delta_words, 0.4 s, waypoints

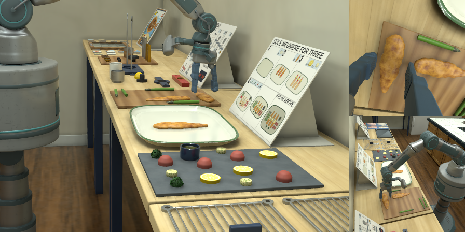R 93 380 1924, -8 100 -2, -97 -9 -23, 64. Base. Camera 430, 1 25 97, 100 -3 0

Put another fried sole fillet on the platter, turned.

R right 1 down 3 away 2 tipright 1 B500500500
